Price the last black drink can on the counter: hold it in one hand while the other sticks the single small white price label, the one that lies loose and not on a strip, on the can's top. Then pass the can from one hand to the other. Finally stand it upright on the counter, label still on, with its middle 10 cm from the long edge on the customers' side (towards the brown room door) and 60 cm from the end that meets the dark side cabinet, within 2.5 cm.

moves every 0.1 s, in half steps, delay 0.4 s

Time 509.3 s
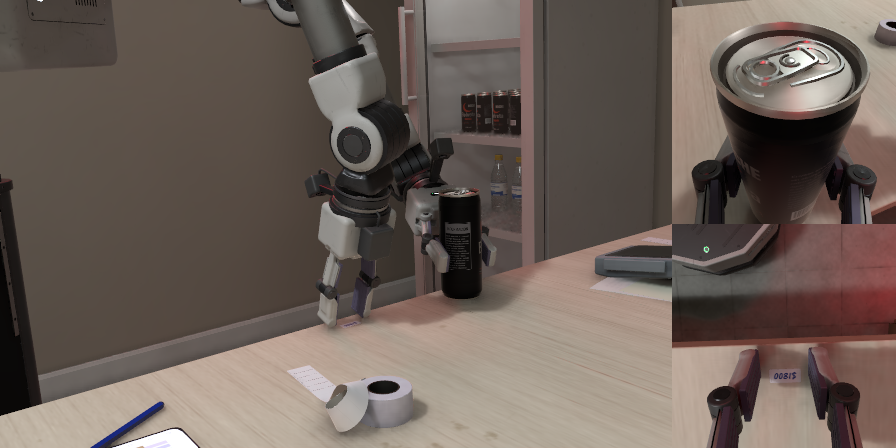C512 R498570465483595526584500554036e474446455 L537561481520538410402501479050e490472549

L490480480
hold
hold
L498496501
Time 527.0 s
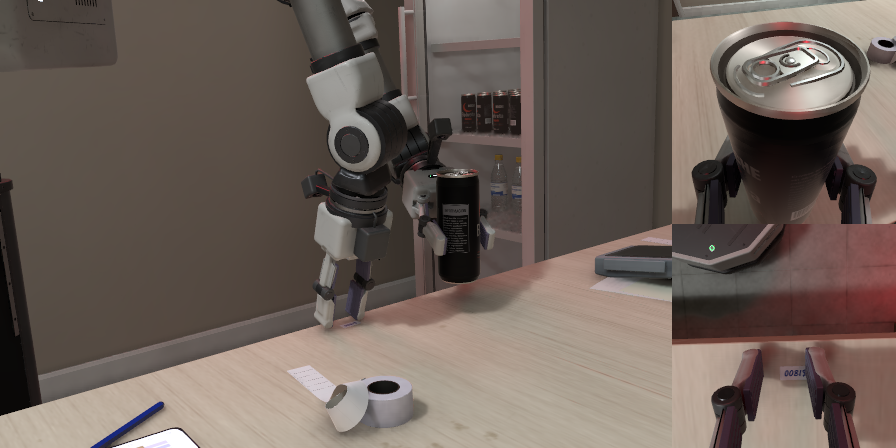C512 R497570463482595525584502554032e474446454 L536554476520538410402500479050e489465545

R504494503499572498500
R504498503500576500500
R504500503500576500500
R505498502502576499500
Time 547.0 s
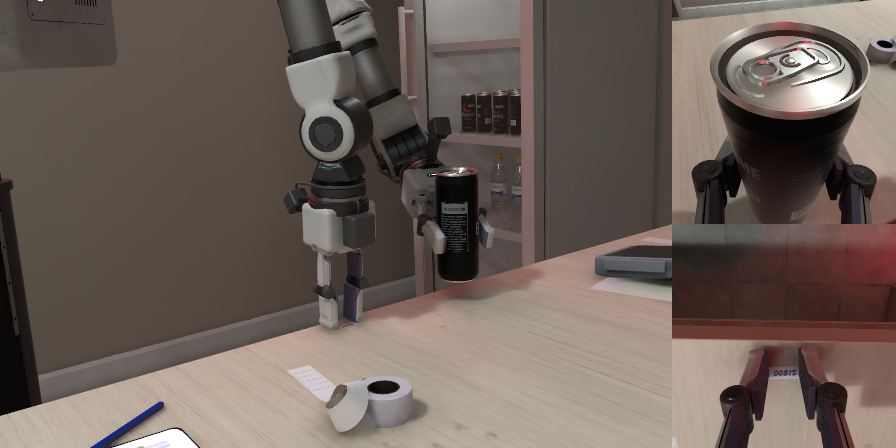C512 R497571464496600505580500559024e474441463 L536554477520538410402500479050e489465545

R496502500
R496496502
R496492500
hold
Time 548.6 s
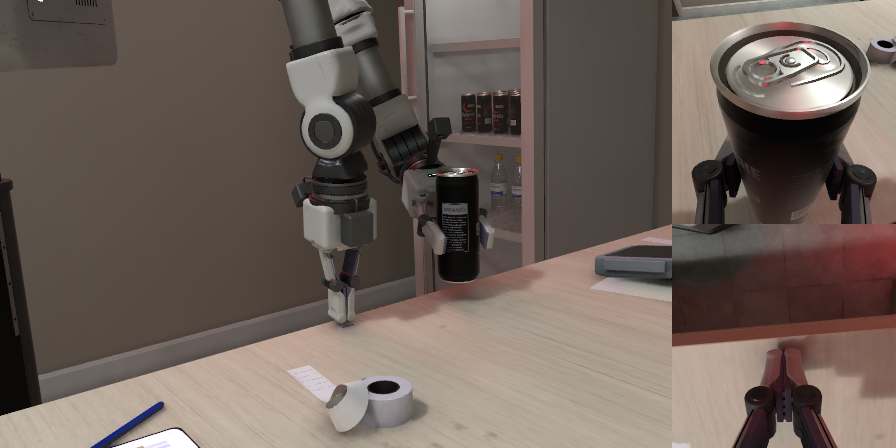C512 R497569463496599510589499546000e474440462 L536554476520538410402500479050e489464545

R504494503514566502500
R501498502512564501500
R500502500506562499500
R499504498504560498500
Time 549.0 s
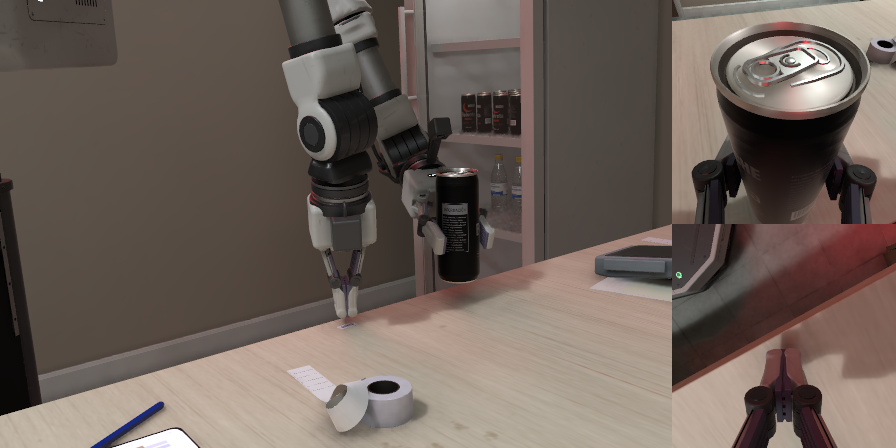C512 R499568464500598522600499505000e474440457 L536554476520538410402500479050e489464545

R497504499504558498500
R497504499501556497500
R497504499501556497500
R497504499502554499500
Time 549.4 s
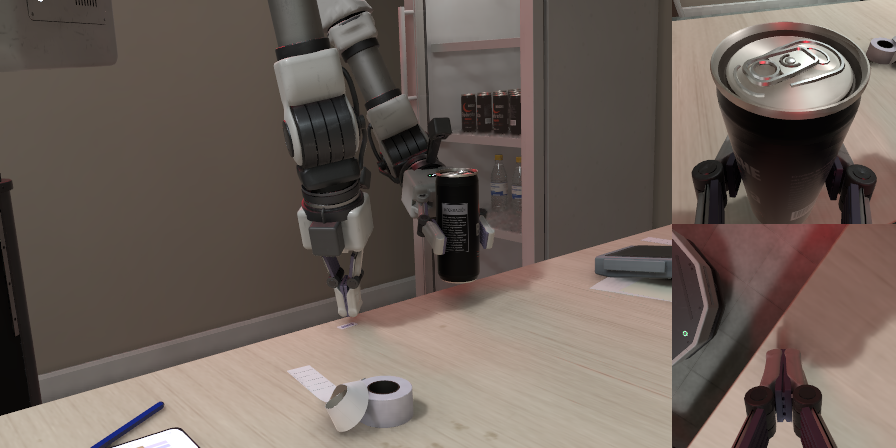C512 R500568464510596526593500463000e474439453 L536554476520538410402500479050e489464545

R497504499502542499500
R497502499502530499500
hold
R496498502499506498500
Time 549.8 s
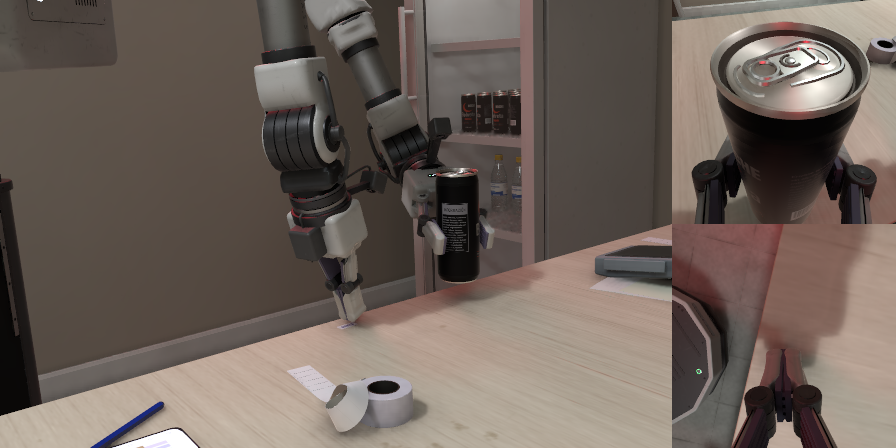C512 R500569463521595522573500431000e474439454 L536554476520538410402500479050e489465544

hold
hold
hold
R496504502
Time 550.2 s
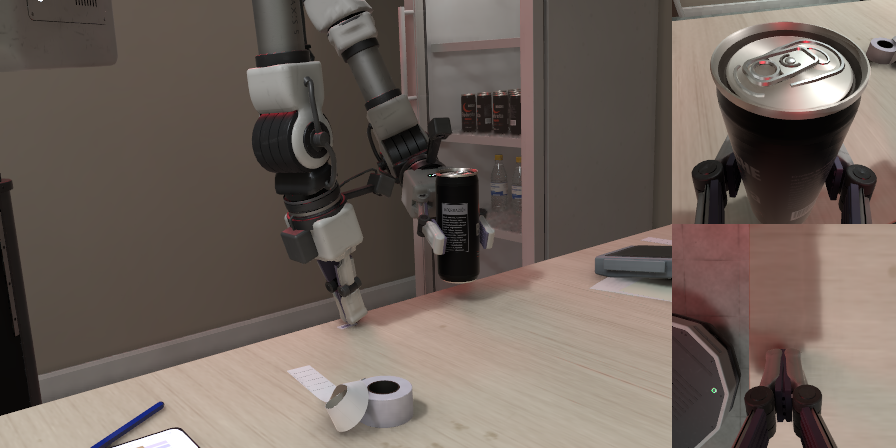C512 R500570463524595519559501419000e474440455 L536554476520538410402500479050e489465544

R495508503
R495512504
R497514504
R501520506
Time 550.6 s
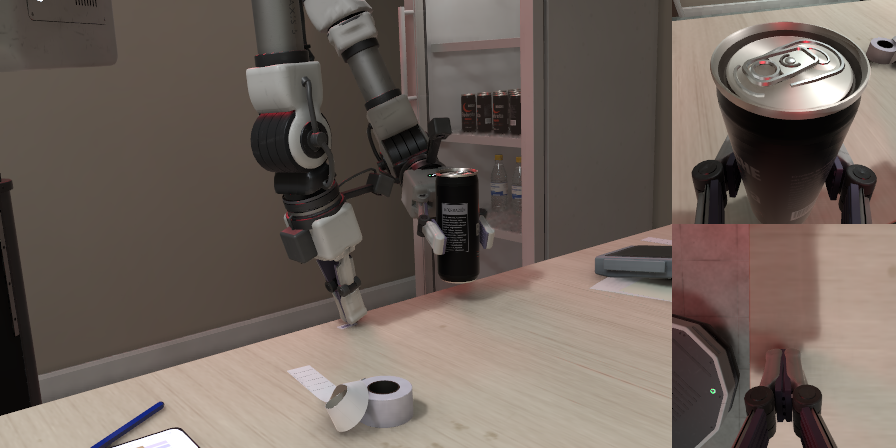C512 R500570463525595518559500419000e474440456 L536554476520538410402500479050e489465544

R503524507501500502500
R507526510
R509526514502496499500
R510526515502484499500
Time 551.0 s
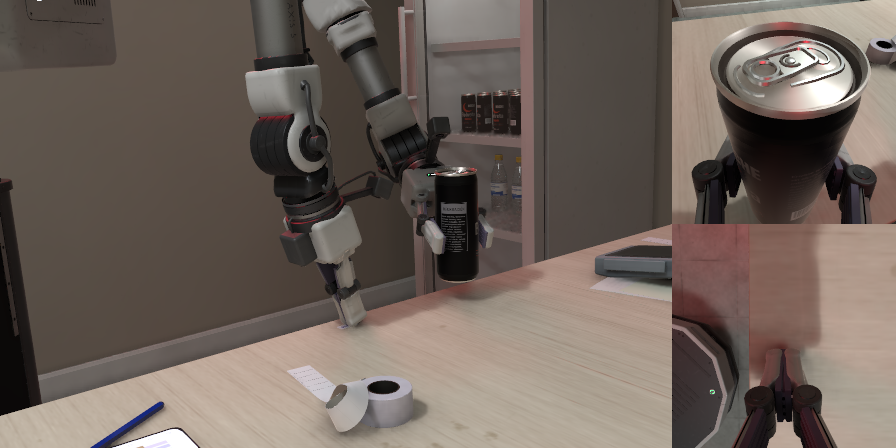C512 R500570463525595518559500419000e474441456 L535553476520538410402500479050e489465544

R510526520504468498500
R511526523504458498500
R510526524505456496500
R508526525505456497500
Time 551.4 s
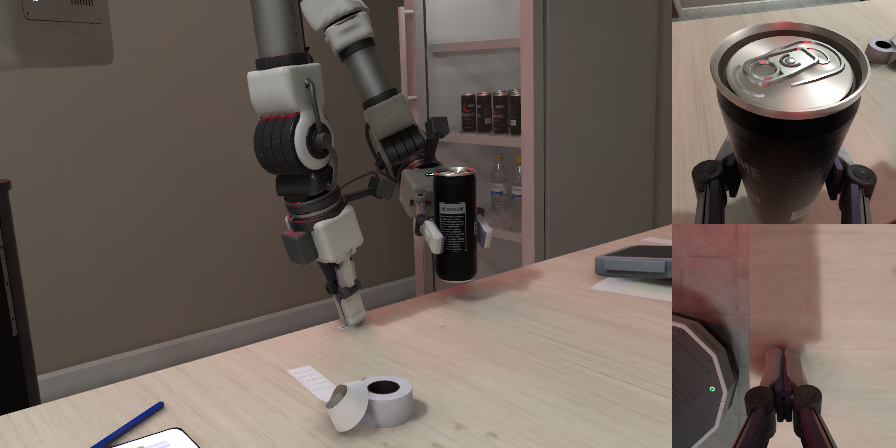C512 R500571463523596517560500420000e474441456 L535553476520538410402501479050e489465545

R507526523505460497500
R504526518504474498500
hold
R502526514505496497500 L501498502
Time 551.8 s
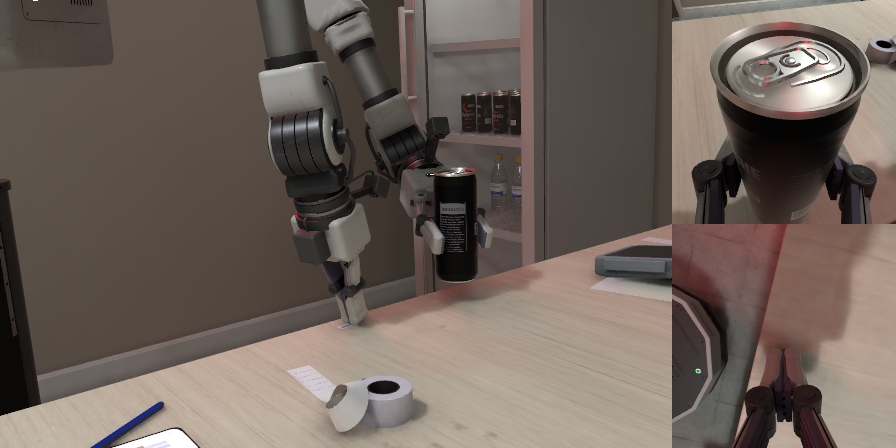C512 R501571464518596522578500438000e474442456 L535553476520538410402500479050e489465545

hold
hold
hold
R501526511504490500500
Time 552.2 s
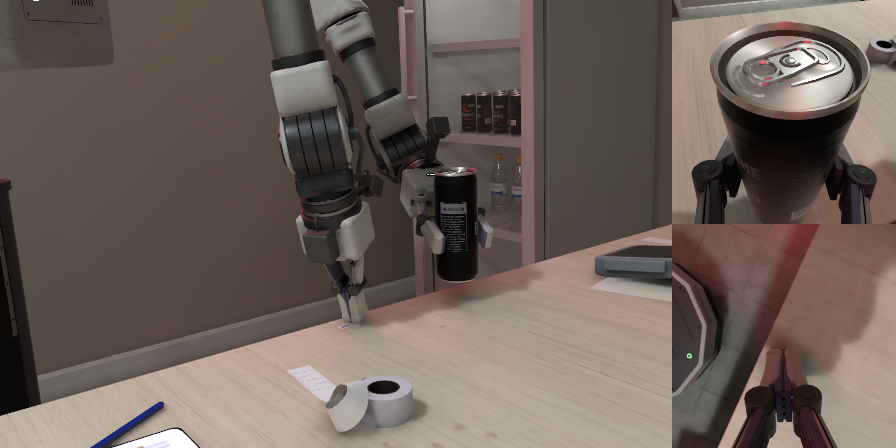C512 R501571465514596525587500450000e474442456 L535553476520538410402500479050e489465545

R498528505504482500500
R494528496
R490528489
R489528486502512499500
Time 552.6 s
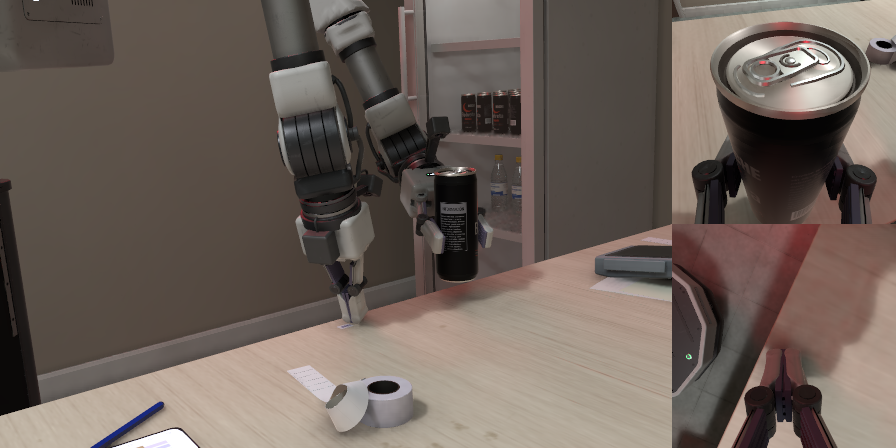C512 R501571465514596525587500451000e474442455 L535553476520538410402500479050e489465545

R484528481498528501500
R482528477497544504500
R478528477497552504500
R477528480497556504500
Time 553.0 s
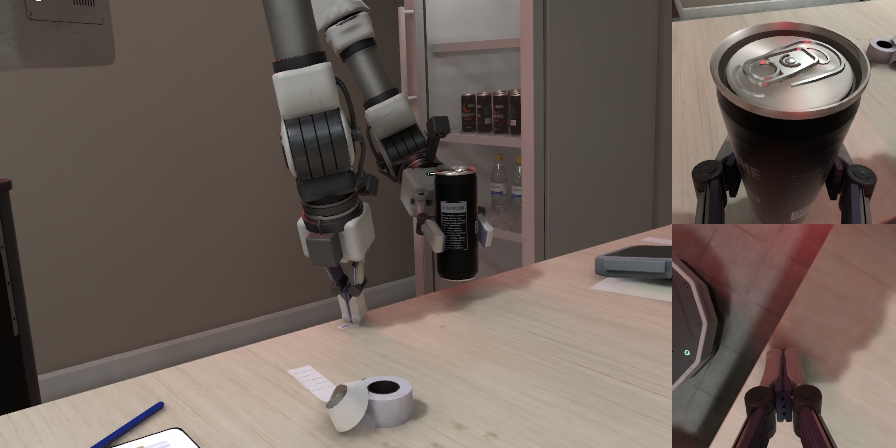C512 R501570465513595529590500457000e474443453 L536553478520538410402500479050e489465545

R474528484496552506500
R476528487497534508500
hold
R480528496496504506500 L498498501
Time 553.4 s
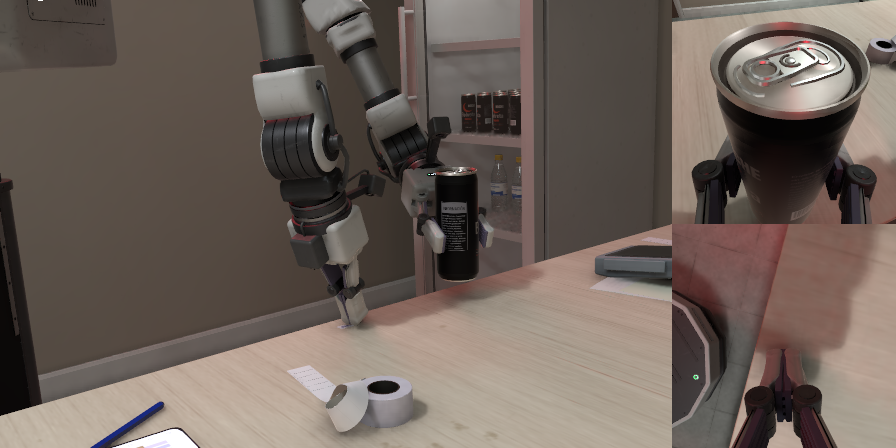C512 R500570463523594525574500433000e474442452 L536553477520538409402500479050e489465545

R480528496
hold
hold
R487530500
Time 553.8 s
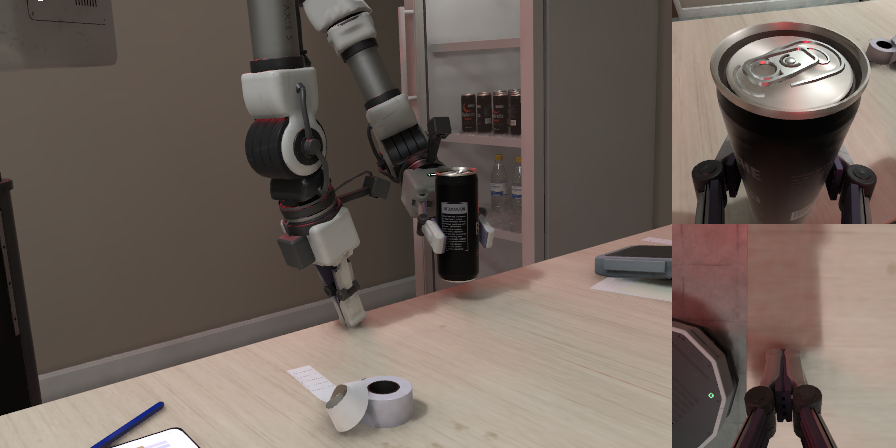C512 R500570462527594520560500420000e474442453 L536553477520538410402500479050e489465544

R494530505
R503532510
R507530514502496504500
R511530523503470501500 L502500499
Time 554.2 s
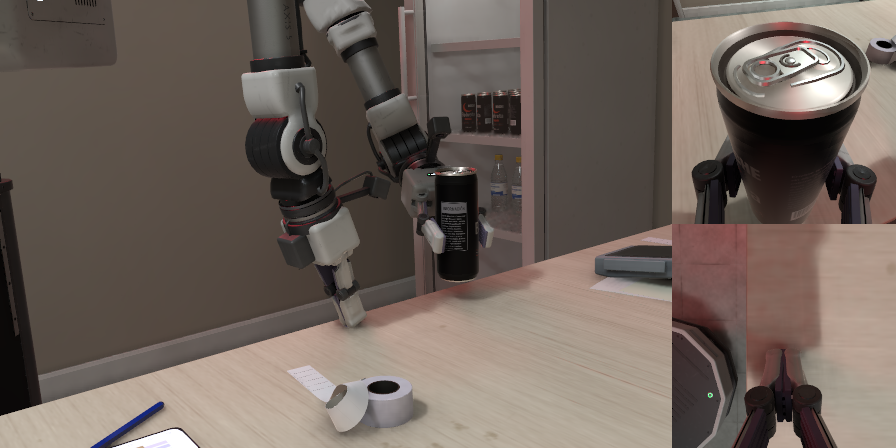C512 R500570462527594519559499419000e474441454 L536553477520538410402500479050e489465545

R514528533502440499500 L504502503
R512516534504426498500 L504502505
R508502530505430497500
R504492518505448497500
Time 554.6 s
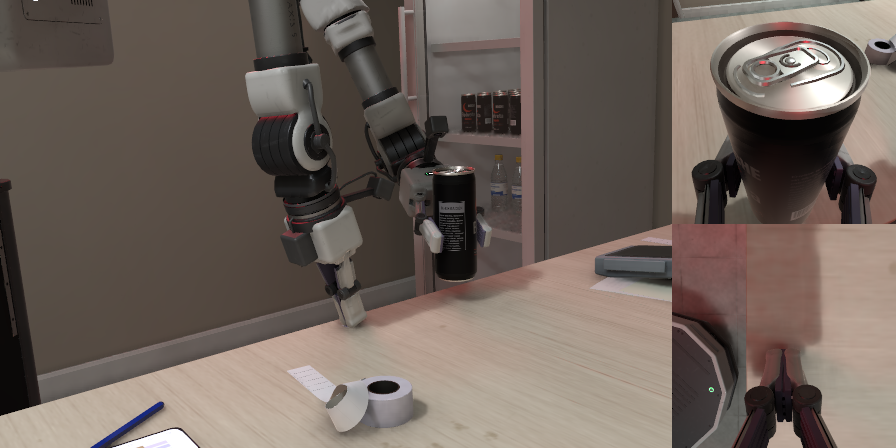C512 R500571462524595518561500420000e474441455 L535553476520538410402501479050e489465544

R499486507504468498500 L496496502
R493484499502486499500 L493494499
hold
R492496497
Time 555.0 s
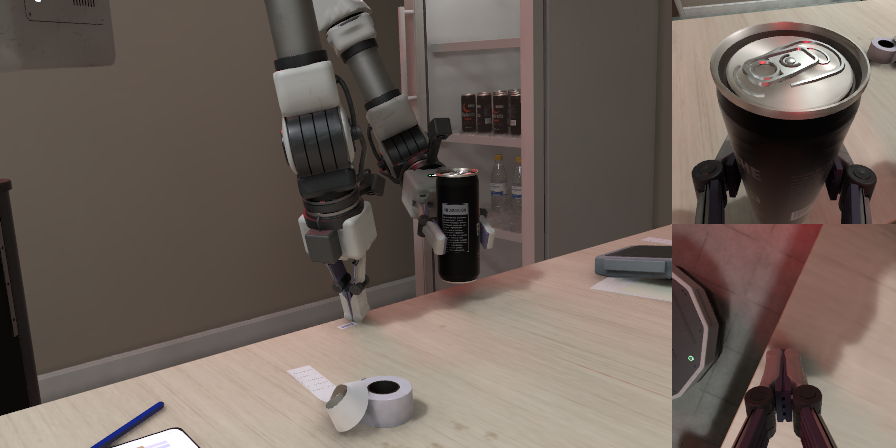C512 R502570467513596527589501454000e474442456 L536554477520538410402500478050e490465545

R496500502
hold
R497500504 L499498503
R496498502499500498540
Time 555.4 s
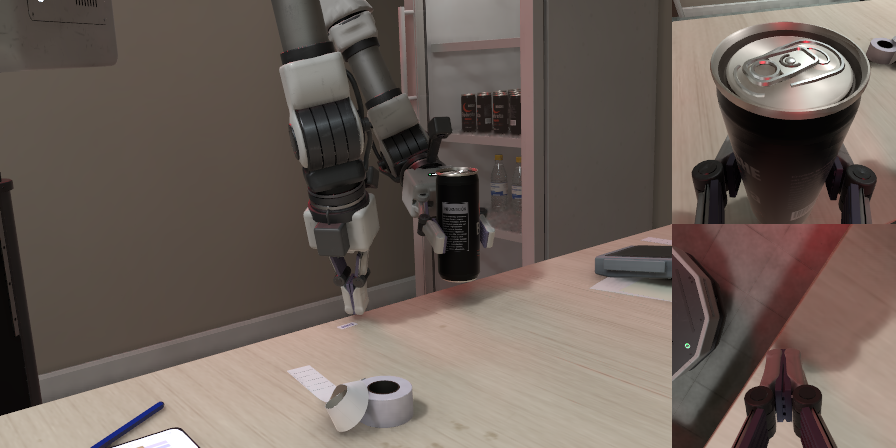C512 R501568467510595529593501463000e474441455 L536553477520538410402500479050e490464545

R494498501499504498540
R492498502501510497540
R489498501501518497539
R487498500498522496500
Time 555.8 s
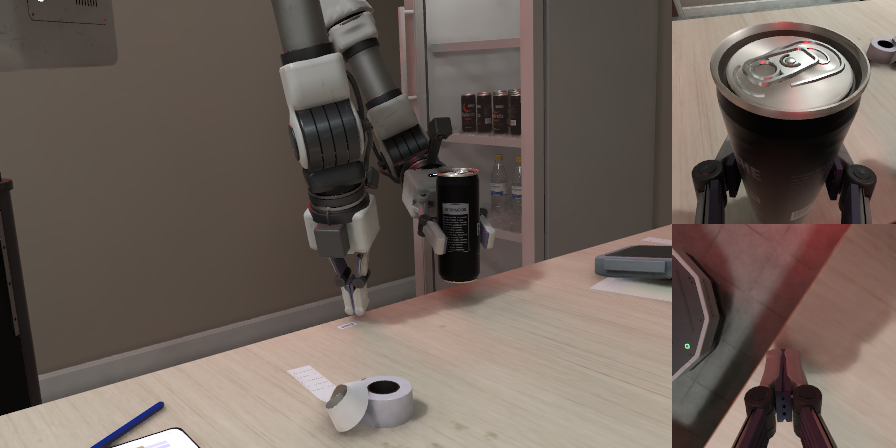C512 R502569467510595529593501463000e474441455 L536554477520538410402500479050e490464545

R486498498498524496500
R484498499498526496500
R484498499498526496500
R484498499496526497500
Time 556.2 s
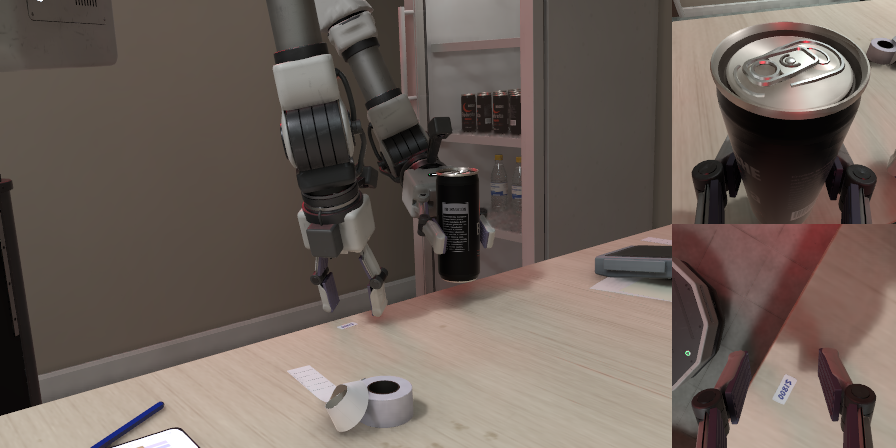C512 R501568467514595528590500456050e474440455 L536554477520538410402500479050e490464545

R484498499498526496500
R484498499498526496500
R487500500499522498500
R491502500499518498500
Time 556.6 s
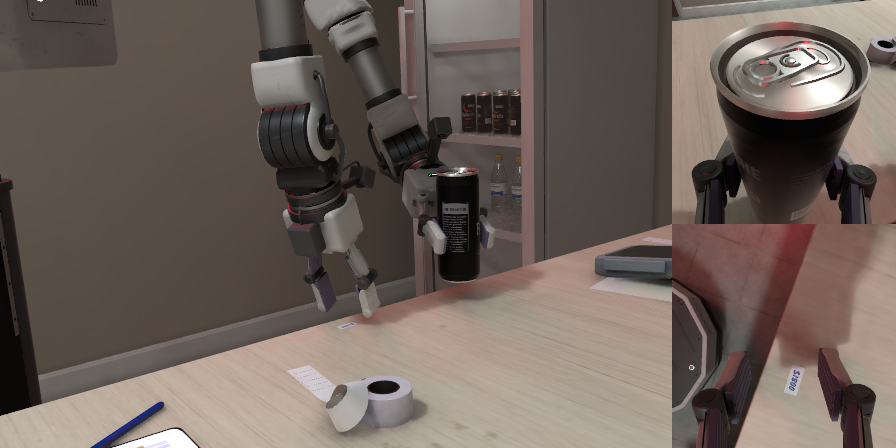C512 R499568466521595524581497441050e474439456 L536554477520538410402500479050e490464545

R494504501499514498500
R496504500500512500500
R496504502500510500500
R496504502500510500500
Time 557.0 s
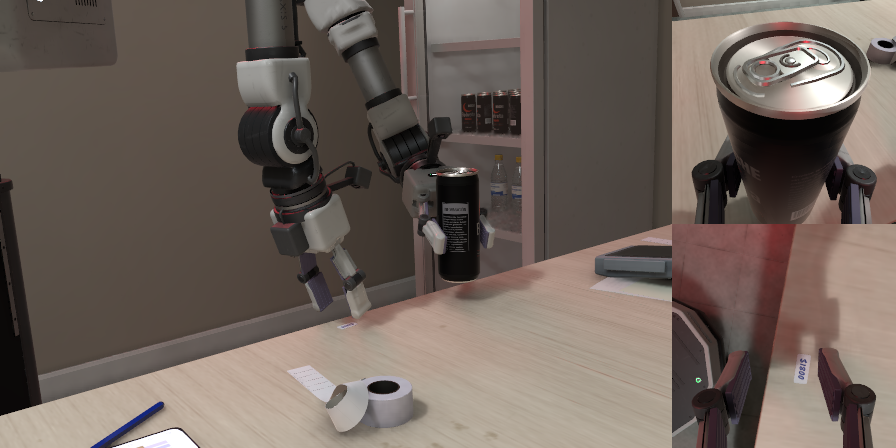C512 R497568466525595519571495429050e474438458 L536554477520538410402500479050e490464545

R496504502500508500500
R496504502500508500500
R496502502500508500500
R496502502
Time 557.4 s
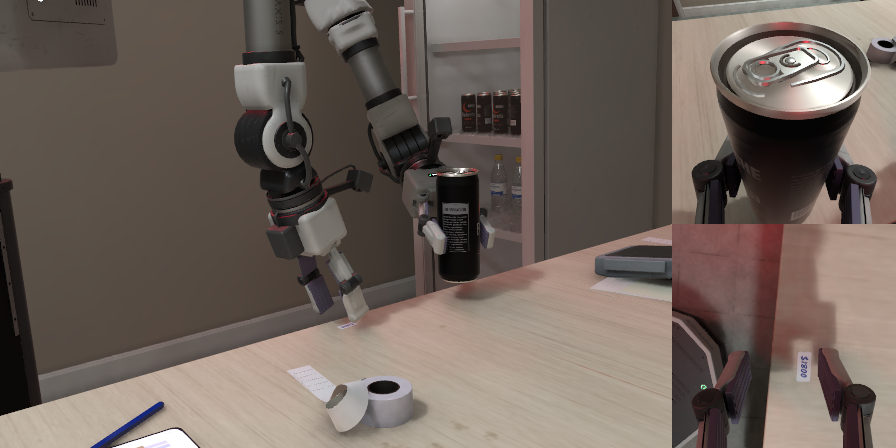C512 R496569466527595517565495424050e474439459 L536554477520538410402500479050e490465545

R498500501500504500500
hold
hold
hold
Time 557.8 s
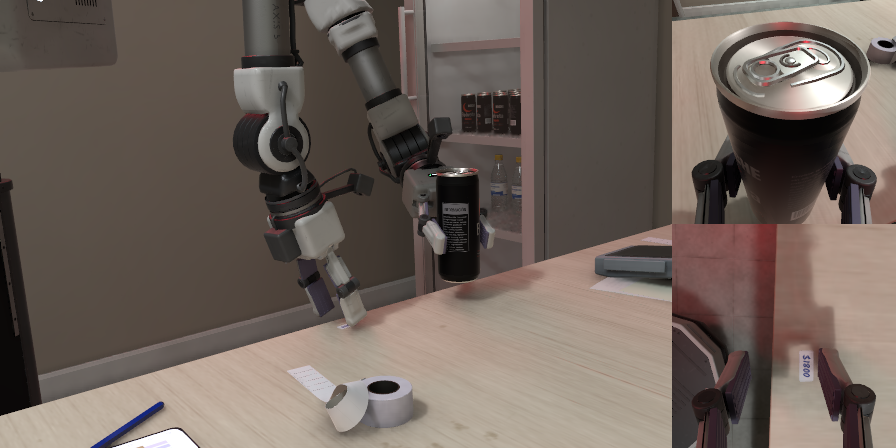C512 R496570466528595515560495420050e474440460 L536554477520538410402500479050e490465545

R496502500497500499500
R494504501
R495504503
hold
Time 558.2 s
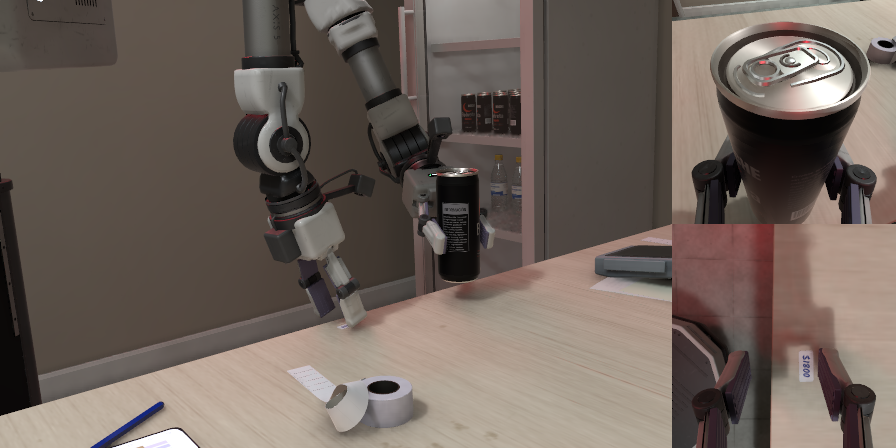C512 R496570466528595515559495420050e474440460 L536554477520538410402500479050e490465545

R497500504
hold
hold
hold
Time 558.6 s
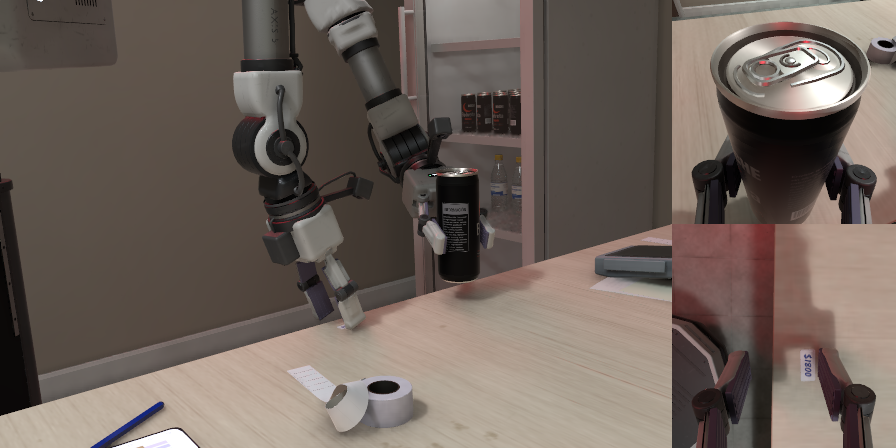C512 R496571466528595514559494420050e474441461 L536554477520538410402500479050e490465545

hold
hold
hold
R495500503
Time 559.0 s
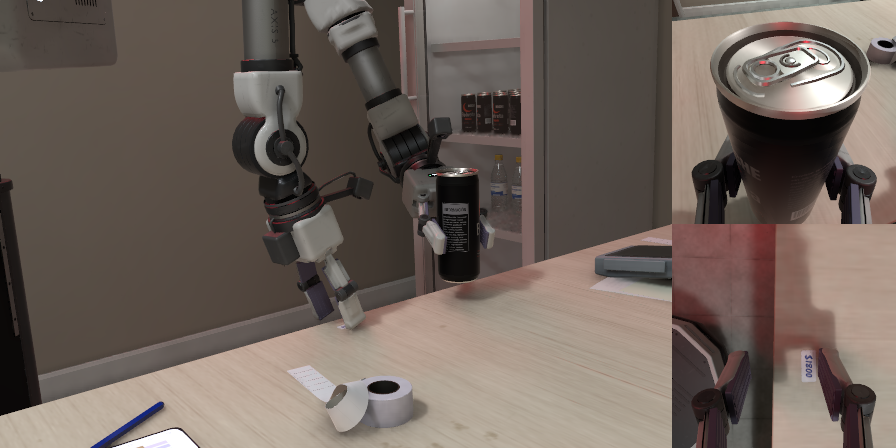C512 R496571466528595514559494420051e474441461 L536554477520538410402500479050e490465545

hold
hold
R495500504
hold
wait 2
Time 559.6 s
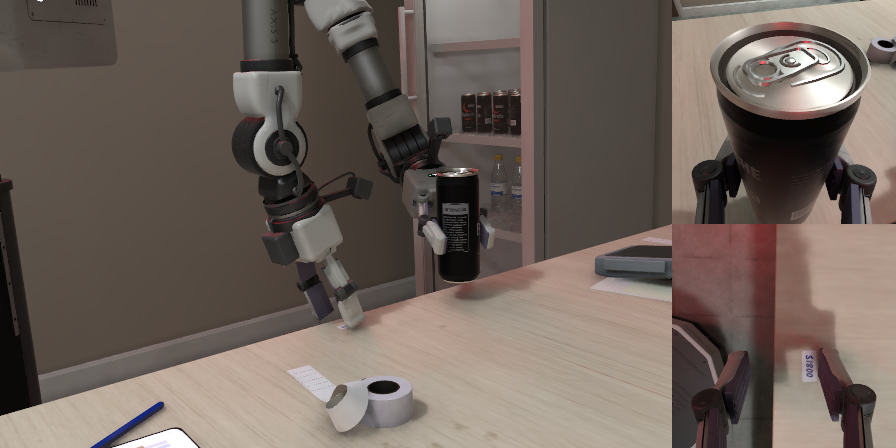C512 R495571466528595514559494420051e474441461 L536554477520538410402500479050e490465545

hold
hold
hold
hold
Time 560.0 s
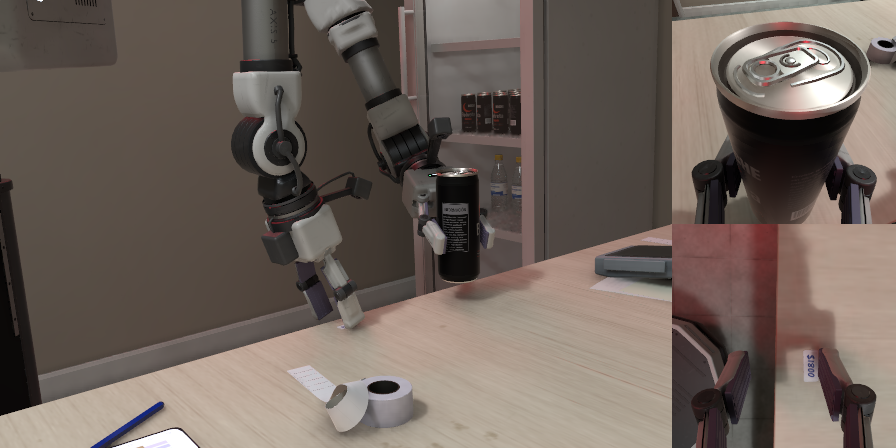C512 R495571466528595514559494420051e474441462 L536554477520538410402500479050e490465545

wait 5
R495500504
hold
L496496502
hold
hold
hold
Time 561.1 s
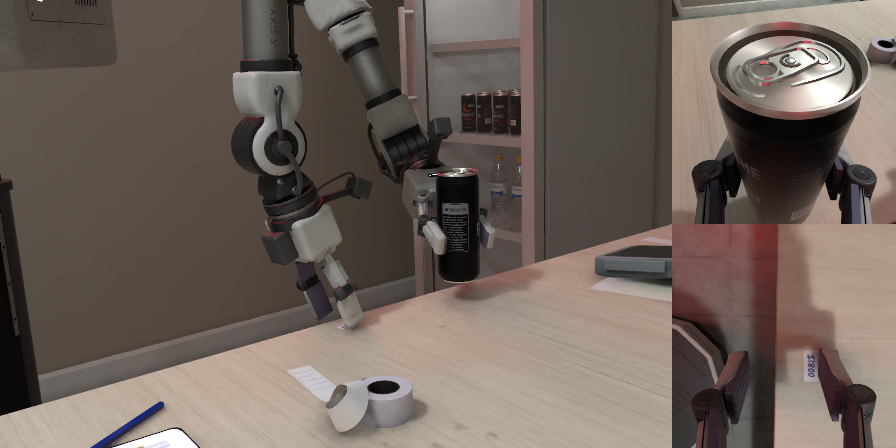C512 R495571466528595514559494420051e474441462 L536554477520538410402500479050e490465545

hold
hold
R495500504
hold
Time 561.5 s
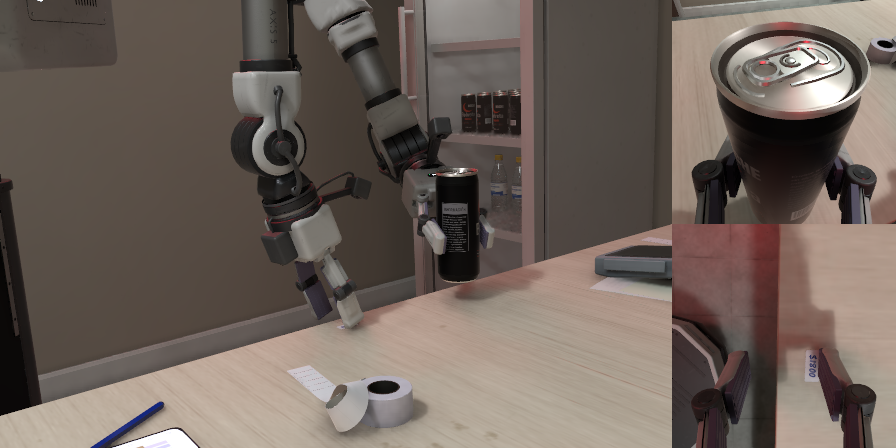C512 R495571466528595514559494420051e474441462 L536554477520538410402500479050e490464545

hold
R495500504
hold
hold
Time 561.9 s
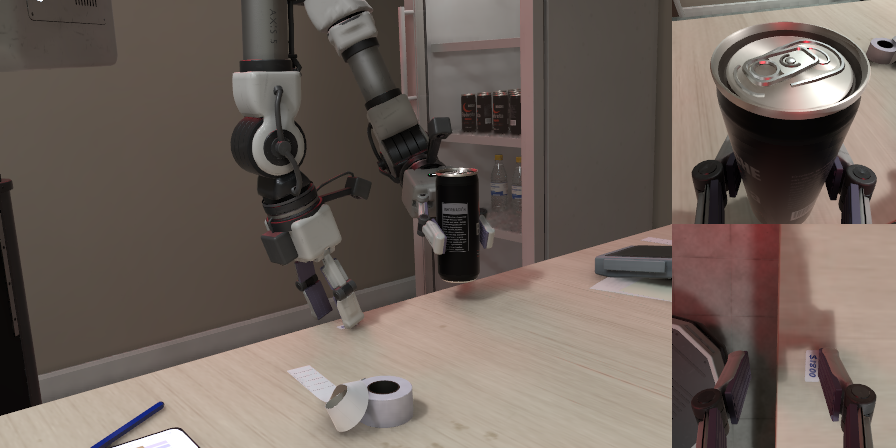C512 R495571466528595514559494420051e474441462 L536554477520538410402500479050e490464545

hold
hold
hold
hold
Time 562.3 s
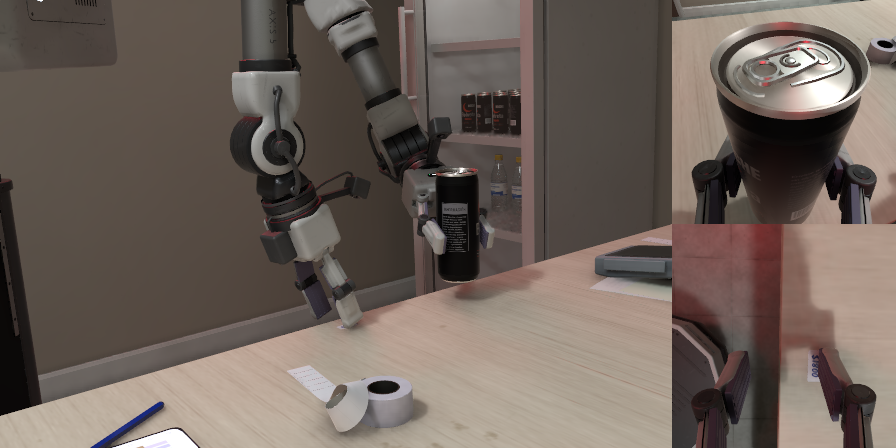C512 R495571467528595514559494420051e474441462 L536554477520538410402500479050e490464545

R500498504
R504496505
R507498505
R506500504
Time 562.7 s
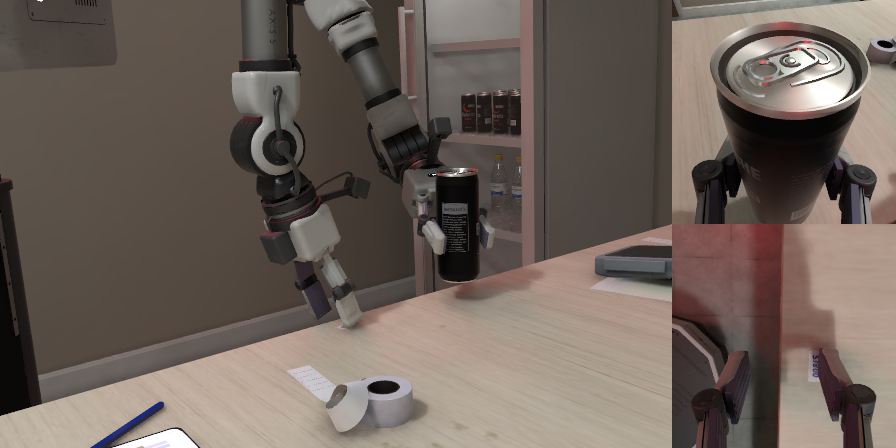C512 R495571467528595514559494420051e474441462 L536554477520538410402500479050e490464545

R502506504
R499512503503500501500
R498516501
R496520502504500503500
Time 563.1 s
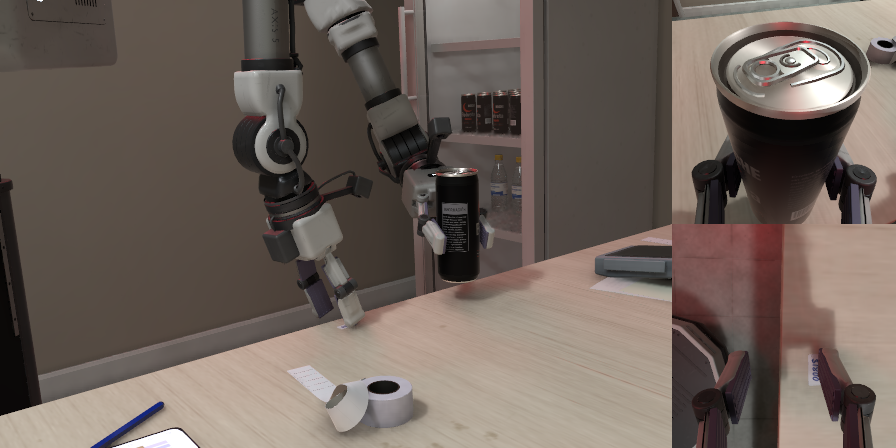C512 R496571467528595514560494420050e474441463 L536554477520538410402500479050e490464545

hold
R494520505
hold
hold
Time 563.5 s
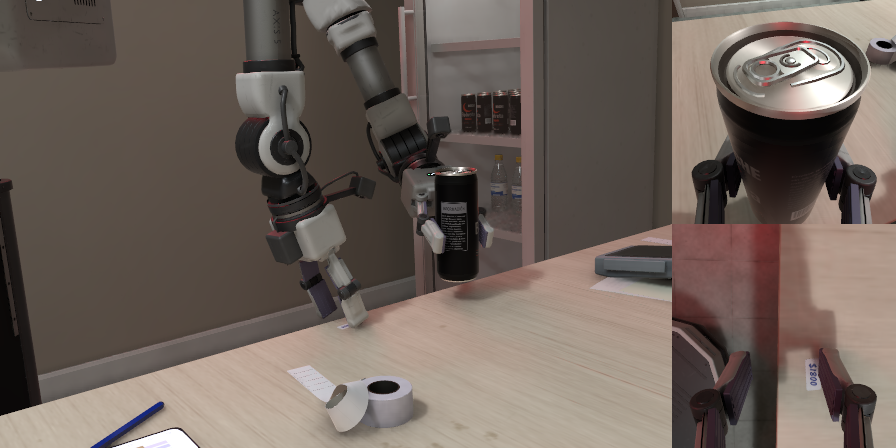C512 R497571467529595514559494420051e474441462 L536553477520538410402500479050e489465545

hold
R492508506504498503500
R493496503
R496488500503500501500
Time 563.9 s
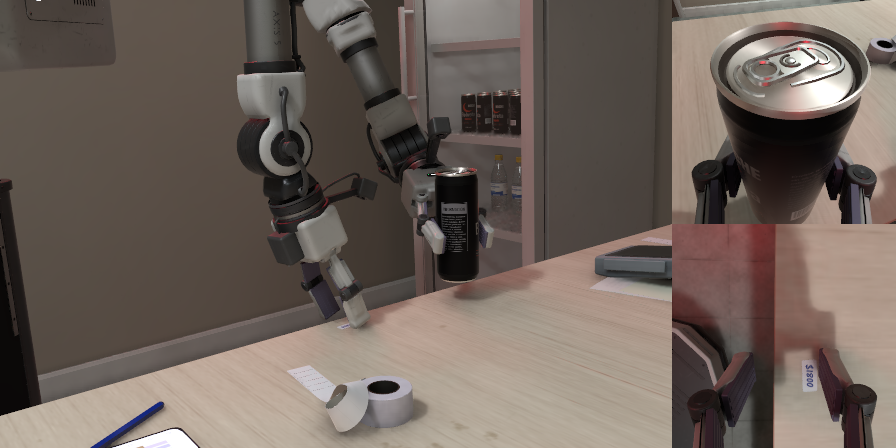C512 R497572467529595513559493419051e474442463 L536553477520538410402500479050e489465545

R498484496503500501500
R498484496
hold
hold
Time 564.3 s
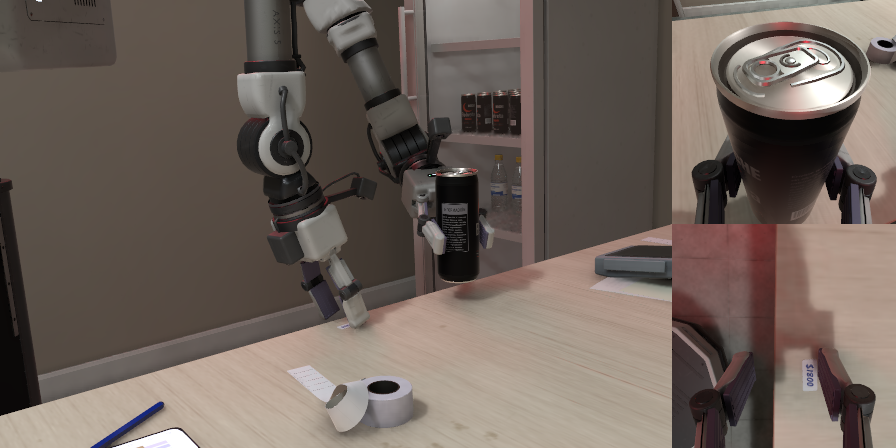C512 R497571467528595513559493420050e474441463 L536554477520538410402500479050e490465545

hold
R502500495496500495460
R506498486489500492460
R513496476481500485460
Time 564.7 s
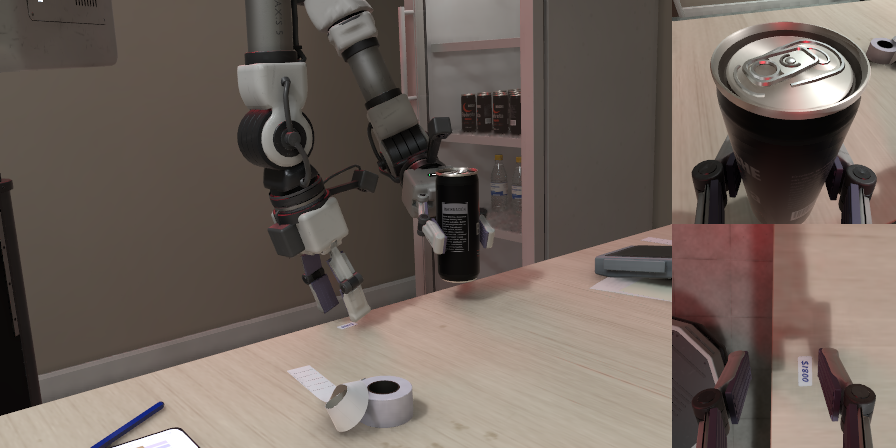C512 R497569466528595514559494420050e474439462 L536553477520538410402500479050e490464545

R519494471476500483500
R516498472477500484500
R510502480483500488500
R504504489490500494465
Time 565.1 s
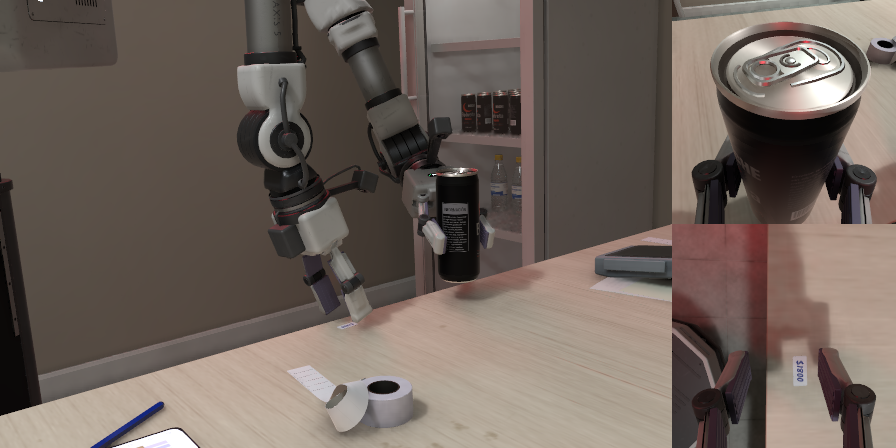C512 R498569465530595511559491420050e474439462 L536554477520538410402500479050e490464545

hold
R500498500
hold
hold
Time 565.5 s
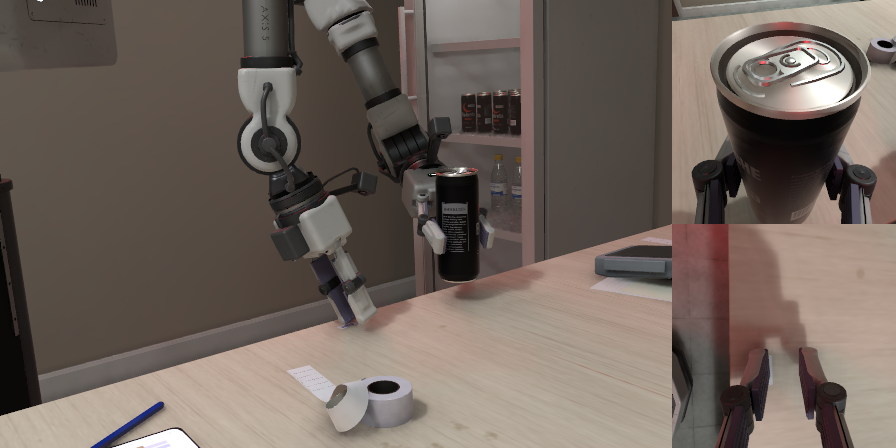C512 R501569460539592499558475422011e474440464 L536554477520538410402500479050e490464545

hold
hold
R499502503499500498500
R500506504
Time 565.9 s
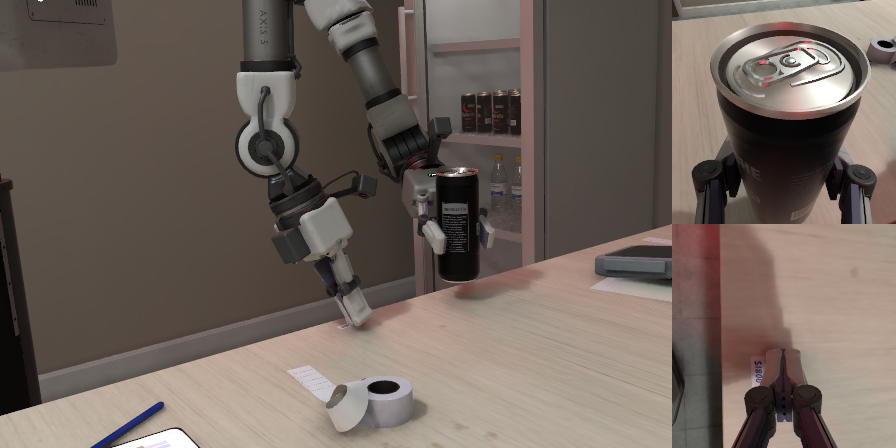C512 R501569459540592497557473423000e474441464 L536554477520538410402500479050e490464545

R496512506
R495516507
R492522511
R489526514
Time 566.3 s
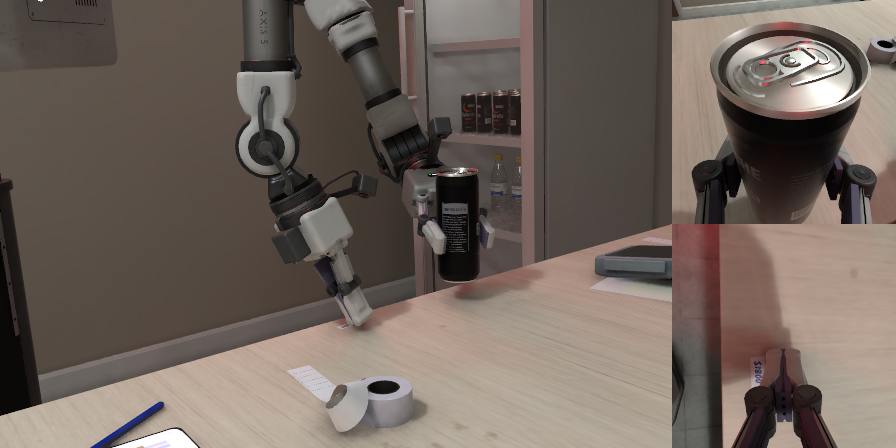C512 R502570459540591497557472423000e474441464 L536554477520538410402500479050e490464545

R487526515
R485526516 L501500502
R486526518
R485528519504500505500 L499496503
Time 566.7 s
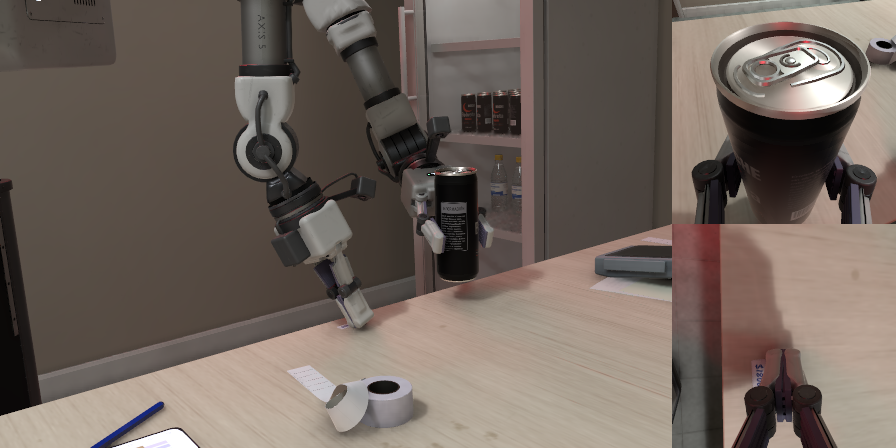C512 R502570460542591496557471423000e475442465 L535553476520538410402500479050e489465545

hold
R485528516
R485528516
R484528517
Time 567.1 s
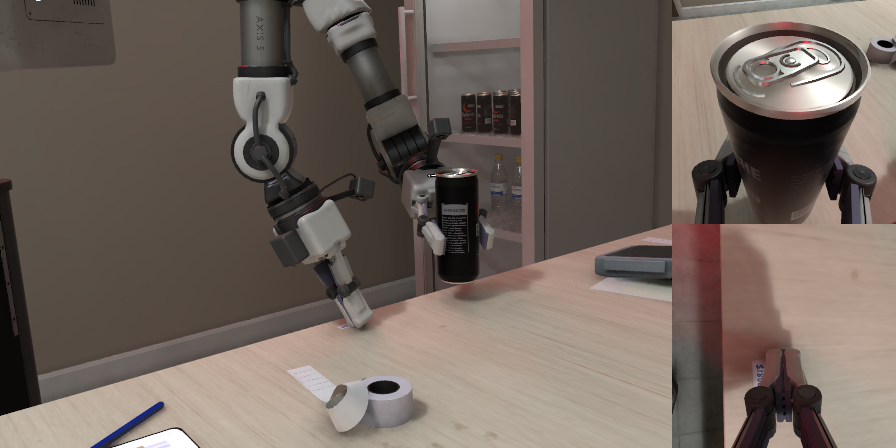C512 R502570460543590495556469423000e475442466 L536554476520538410402500479050e490465545

R485528519
hold
R484528517
R484528517
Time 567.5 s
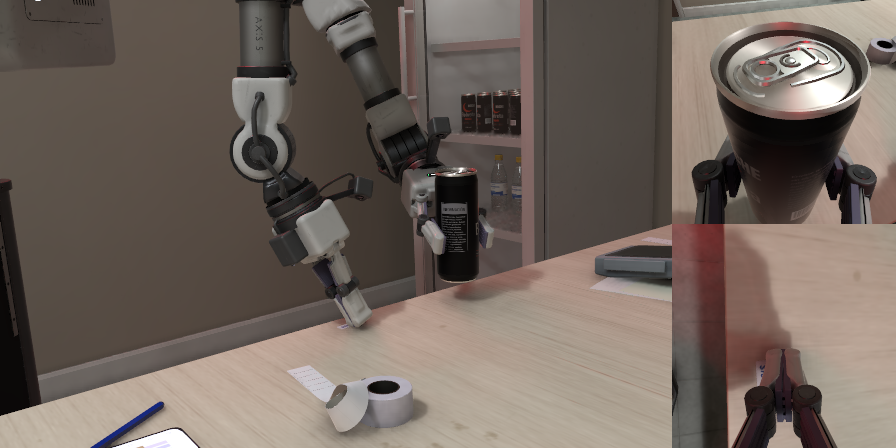C512 R501570461543590495556469423000e475443467 L536553476520538410402500479050e489465545

R482528518
hold
R484528517
R484528517
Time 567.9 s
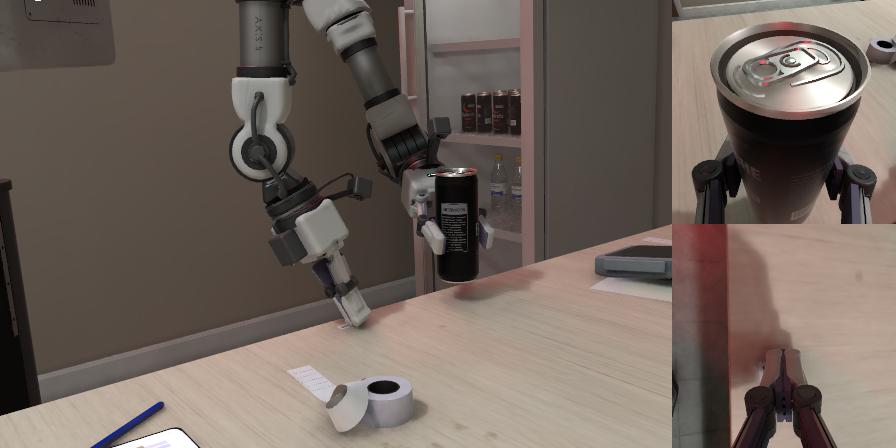C512 R501570461543590495556469423000e475443467 L536553476520538410402500479050e489465545

R482528518 L500498504
hold
hold
hold
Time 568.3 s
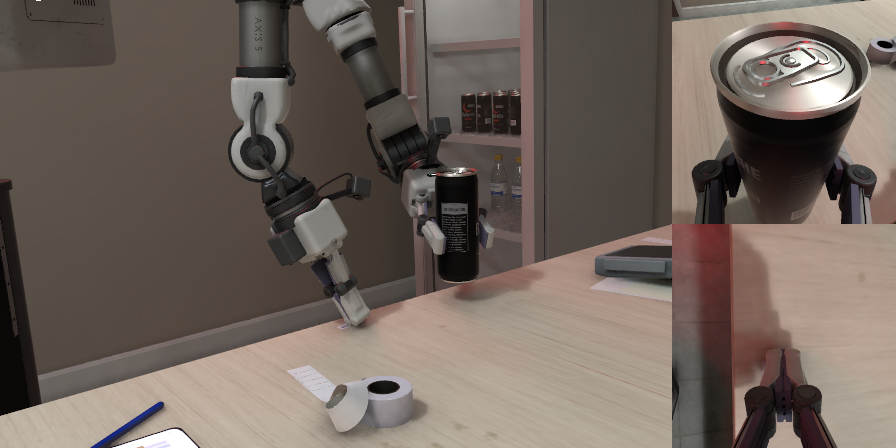C512 R501570462543590495556469423000e474443468 L536553476520538410402500479050e489465545

R483528515
R481528516
hold
R481528516
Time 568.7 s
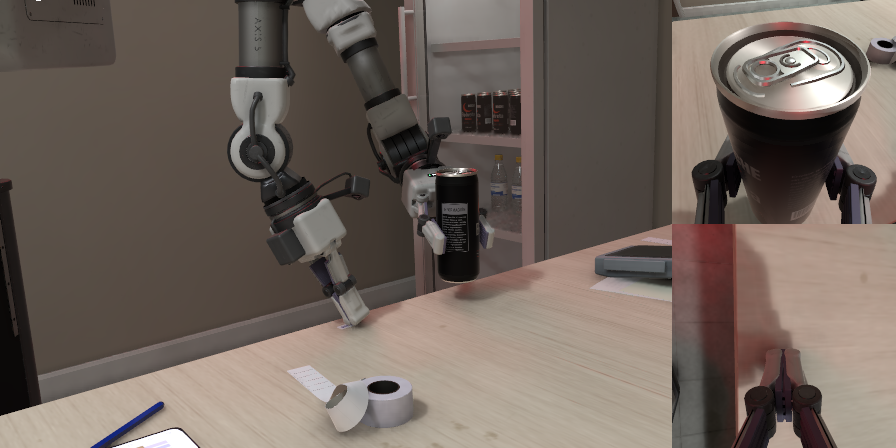C512 R500570462543590495556469423000e474443468 L536554476520538410402500479050e489465545

hold
R481528516
hold
hold
